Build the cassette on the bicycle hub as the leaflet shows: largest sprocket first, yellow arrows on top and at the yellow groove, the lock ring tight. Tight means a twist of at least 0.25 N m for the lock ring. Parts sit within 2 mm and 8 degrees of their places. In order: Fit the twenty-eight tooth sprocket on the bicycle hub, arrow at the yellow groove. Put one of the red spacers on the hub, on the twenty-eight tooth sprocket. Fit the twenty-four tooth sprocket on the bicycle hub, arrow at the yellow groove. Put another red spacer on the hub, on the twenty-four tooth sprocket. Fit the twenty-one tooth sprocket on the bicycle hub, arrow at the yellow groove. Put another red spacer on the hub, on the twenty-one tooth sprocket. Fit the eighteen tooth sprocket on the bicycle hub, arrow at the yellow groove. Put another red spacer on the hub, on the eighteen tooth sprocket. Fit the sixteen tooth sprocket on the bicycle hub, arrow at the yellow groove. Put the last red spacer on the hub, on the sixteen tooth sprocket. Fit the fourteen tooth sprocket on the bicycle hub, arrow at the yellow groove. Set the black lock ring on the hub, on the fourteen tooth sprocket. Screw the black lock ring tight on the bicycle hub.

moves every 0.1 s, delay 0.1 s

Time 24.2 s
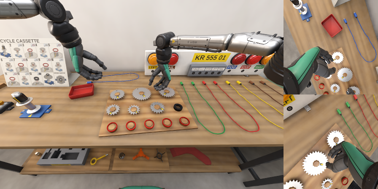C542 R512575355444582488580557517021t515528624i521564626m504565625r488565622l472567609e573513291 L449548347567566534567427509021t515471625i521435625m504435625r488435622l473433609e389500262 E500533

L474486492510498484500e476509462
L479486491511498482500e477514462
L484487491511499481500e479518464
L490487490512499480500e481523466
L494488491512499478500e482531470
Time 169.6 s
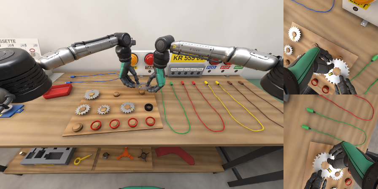C542 R506574354436573523569568475004t516543623i521566625m504558625r488557622l472559609e580522291 L489575360564573477569432476004t516456623i521433625m504441625r487442622l472441609e427525295 E500533

Ri500496499m500497499l500499500
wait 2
R500493494501498499500 L500492492502499500500e490492497
R500485487503497499500 L499485484504497500500
R500477479505495499500 L498477475505495500500
R499475474505493499500e516486489 L498474468505494499500
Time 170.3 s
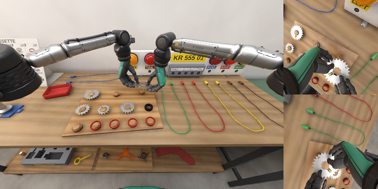C542 R506571350436573523570568479004t516542623i521565625m504557625r488556622l472558609e582521289 L489571357565574481569432475004t516456623i521433625m504441625r487442622l472441609e423523293 E500533

R500473467506492499500i500497499m500497498e518485487 L498473461506493499500
R500476462507491499500t499505498e521485485 L497476455507492499500t499495498i500503499m500504498r501502499
R500480457507491499500t500506498i500496499m500496498 L497480450508491499500t499494498i500504499m500505498
R500484455507491498500t500507497 L497485447507491499500e469490479
R500486458506491498500t500507498m501496498 L498488451506492499500t499493497e476489480
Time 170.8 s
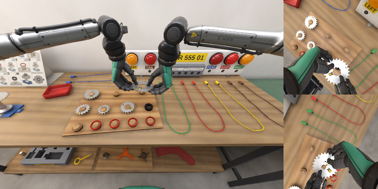C542 R505559332433571523573569498003t515542623i521565625m504557625r488556622l472558609e591514283 L488559336568573500571433477004t516456623i521433625m504442625r488443621l472441609e405516285 E500533

R500490462506492498500 L498491456505493500500
R500494468504494499500 L498495464504495500500
R500493476503495499500 L498494473504496500500
R501496487 L499497484
R501498495
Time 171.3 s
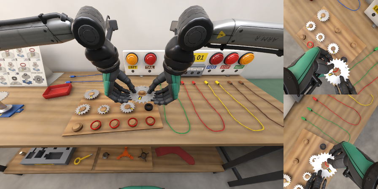C542 R505555316432570521573567512003t516543623i521565625m504557625r488556622l472558609e598511277 L488555317569571514572434479004t516456623i521433625m504442626r488443621l472441609e396513276 E500533

R501499500500500500500
hold
hold
B500503500
B500507500
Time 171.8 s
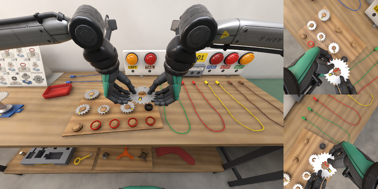C542 R505554315432570521573567513003t516543623i521565625m504557625r488556622l472558609e599511276 L488555317569571514572434479004t516456623i521433625m504442625r488443621l472441609e395512276 E500533

B499512500
B499517500
B499523500
B499528500
B498532500
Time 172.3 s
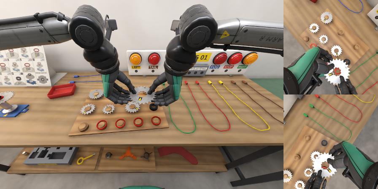C542 R505554315432570521573567513003t516543623i521565625m504557625r488556622l472558609e600511276 L488555317569571514572434479004t516456623i521433625m504442625r488443621l472441609e396512276 E500533

B497537500
B497541500
B497545501
B498549501
Rt499506498m500495498 B497553500
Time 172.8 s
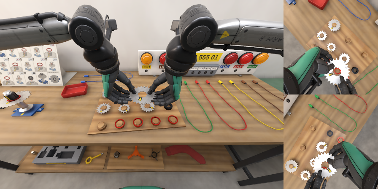C542 R505554315432570521573567513003t516543623i521565625m504557625r488556622l472558609e601511276 L488555317569571514572434479004t516456623i521433625m504442626r488443621l472441609e398512276 E500533

B497556500
B496559500
B497561501
B496563500
B496565500
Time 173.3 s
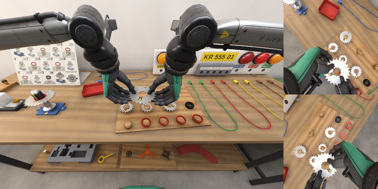C542 R505554315432570521573567512003t515543624i521564625m504556625r488556622l472558609e602511276 L488555317569571514572434479004t516456623i521433625m504442626r488443621l472441609e398512276 E500533

L499500501 B496567500
B497567501
B496568501
B496568500
B496568500
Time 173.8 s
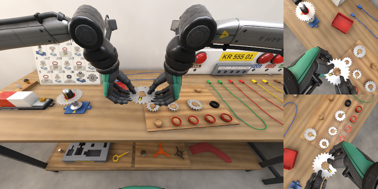C542 R505555315432570521573567512003t515543624i521564625m504556625r488556622l472558609e602511276 L488555317569571514572434479004t516456623i521433625m504442626r488443621l472441609e399512276 E500533

B497567500
B496566500
B496564500
B496562501
B497560501
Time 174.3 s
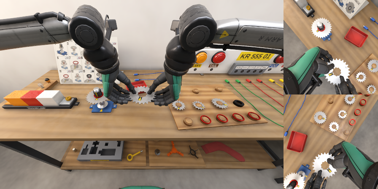C542 R505554315432570521573567512003t515543624i521564625m504556625r488556622l472558609e602511276 L488555317569571514572434479004t516456623i521433625m504442626r488443621l472441609e399512276 E500533

B497558500
B497555500
B497552500
B497548501
B498544500
